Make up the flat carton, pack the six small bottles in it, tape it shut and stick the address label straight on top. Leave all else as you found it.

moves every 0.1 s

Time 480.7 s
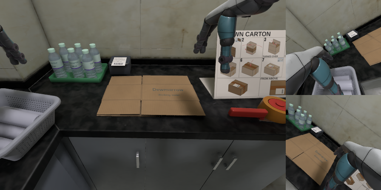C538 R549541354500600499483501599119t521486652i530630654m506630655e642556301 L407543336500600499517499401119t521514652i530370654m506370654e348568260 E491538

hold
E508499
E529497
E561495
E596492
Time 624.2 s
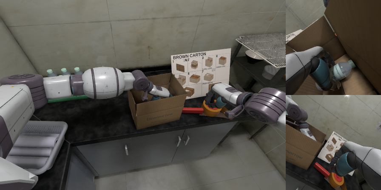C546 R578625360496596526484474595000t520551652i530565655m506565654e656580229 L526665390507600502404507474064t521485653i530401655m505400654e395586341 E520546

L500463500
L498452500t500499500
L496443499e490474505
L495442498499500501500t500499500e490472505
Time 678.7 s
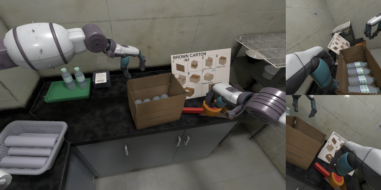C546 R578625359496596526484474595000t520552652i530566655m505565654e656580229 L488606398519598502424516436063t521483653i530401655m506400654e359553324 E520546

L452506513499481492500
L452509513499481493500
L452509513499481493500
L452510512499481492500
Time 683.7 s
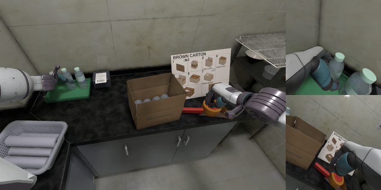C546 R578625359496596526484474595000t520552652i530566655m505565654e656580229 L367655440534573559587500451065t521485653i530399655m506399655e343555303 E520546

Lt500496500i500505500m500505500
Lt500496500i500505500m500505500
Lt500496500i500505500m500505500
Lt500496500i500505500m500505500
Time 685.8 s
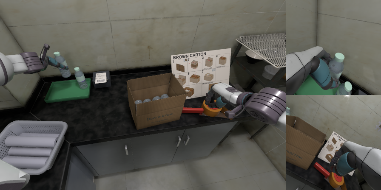C546 R578625359496596526484474595000t520552652i530566655m506565654e656580229 L371621436535575556583503444050t521479653i530409655m506409655e336544289 E520546

L524467481500513505500
L530479477500516506500
L533485476501517506500e493495483
L536490475500519507500
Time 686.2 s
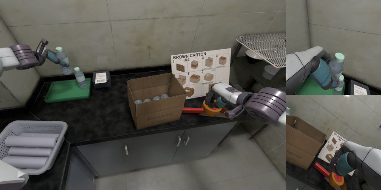C546 R578625359496596526484474595000t520552652i530566655m505565654e656580229 L382612427539578549570509429050t521479653i530409655m506409655e333540282 E520546

L537490476500519507500
L538491476500519507500
L537491476500519507500
L538491477500519507500
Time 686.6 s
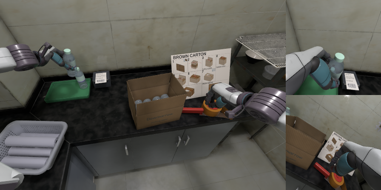C546 R578625359496596526484474595000t520552652i530566655m505565654e656580229 L397608418542582539548516414050t521479653i530409655m506409655e331538277 E520546

L538491477500519507500
L539491479500519507500
L539491481500518507500
L540490483500518507500
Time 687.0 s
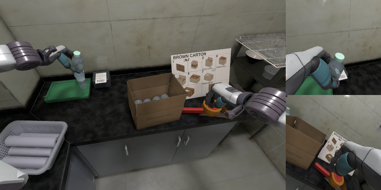C546 R578625359496596526484474595000t520552652i530566655m505565654e656580229 L411605410542586529527519406050t521479653i530409655m506409655e331537277 E520546

L541491483500519508500
L541491482499519508500
L541491483499519507500
L541490484500518507500
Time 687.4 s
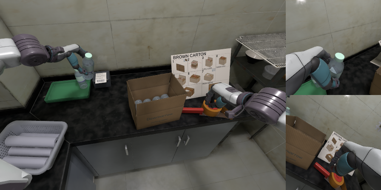C546 R578625359496596526484474595000t520552652i530566655m505565654e656580229 L427602402538591519500520402050t521479653i530409655m506409655e332538281 E520546

L541491486500518507500
L543490487500518507500
L544491488499519507500
L544490489500519507500
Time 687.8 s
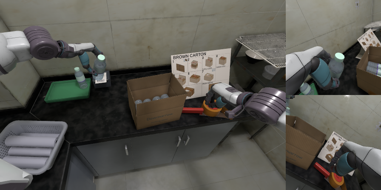C546 R578625359496596526484474595000t520552652i530566655m506565654e656580229 L446599396531595509470518406050t521479653i530409655m506409655e336541289 E520546

L543490490500518507500
L543490490500518508500e517512533
L544491490500518508500e520510536
L545490491500518507500
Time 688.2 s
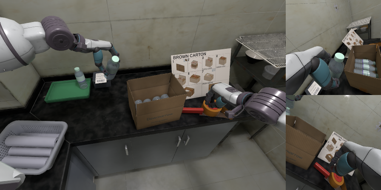C546 R578625360496596526484474595000t520552652i530566655m505565654e656580229 L460596392523597503448514416050t521479653i530409655m506409655e342546303 E520546

L546492491499518507500
L546491493500518507500
L546493494500518508500t502484498
L546497495500518508500
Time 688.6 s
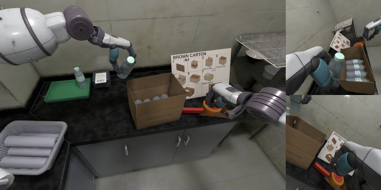C546 R578625359496596526484474595000t520552652i530566655m505565654e656580229 L478593389513599498428508431050t521479653i530409655m506409655e354550318 E520546

L547498496500519508500
L547502497500518508500e543505540
L548504498500518507500e546503539
L547508498500518507500e547504536
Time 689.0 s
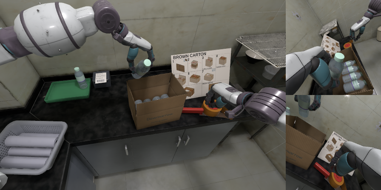C546 R578625359496596526484474595000t520552652i530566655m505565654e656580229 L499593387500600496411498454050t522479654i530409655m506409655e371553335 E520546

L545512498500517507500e546507532
L536510499500513506500e539505524
L525508500500509504500e528503516
L511505500
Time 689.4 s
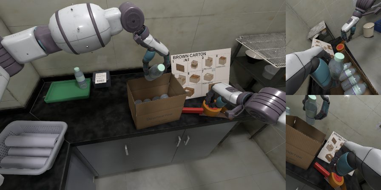C546 R578625360496596526484474595000t520552652i530566655m505565654e655580229 L513598387490599496404490472050t522479654i530409655m506409655e387555345 E520546

L503501499
hold
hold
hold
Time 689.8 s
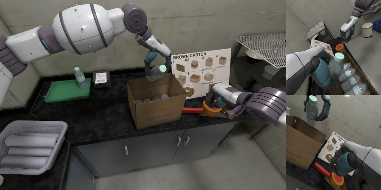C546 R578625360496596526484474595000t520552652i530566655m505565654e656580229 L514599387490599497404490473050t522479654i530409655m506409655e388556346 E520546

hold
L503512501501500499500
L506527502501500498500
L508544502501500497500
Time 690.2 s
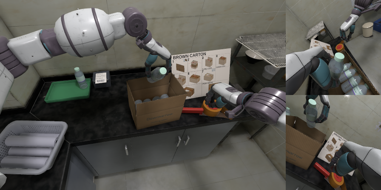C546 R578625360496596526484474595000t520552652i530566655m505565654e656580229 L515604387491600497404491473050t522479654i530409655m506409655e388558346 E520546

L510551503501500496500e501523497
L508557502501500497500e501523496
L506558501501500498500e502523496
L502556500e502523495
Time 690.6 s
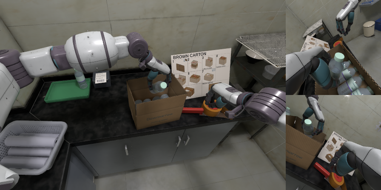C546 R578625359496597526484474595000t520552652i530566655m505565654e656580229 L518623388495600498404494473050t522479654i530409655m506409655e389567344 E520546

L501553499e502522495
L500543499t500484497e502518496
L500533500e502513497
L500527500e502511497
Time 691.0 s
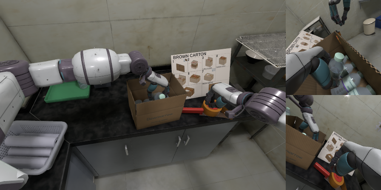C546 R578625359496596526484474595000t520552652i530566655m505565654e656580229 L518642388495600498404495473050t522479653i530409655m506409655e391575343 E520546

L500527499e502511497
L501525499500500499500e502510498
L501519501
L500509501
